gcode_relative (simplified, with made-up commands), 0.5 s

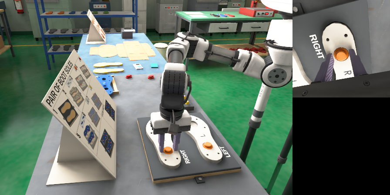R 706 182 45, 0 0 -100, 100 1 0, 34. Base. Camera 875 689 510, -16 -86 -48, -98 18 2

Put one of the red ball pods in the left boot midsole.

G91 G1 X-1.8 Y-16.0 Z35.9 A0.1 B0.1 C-1.5 S34.3
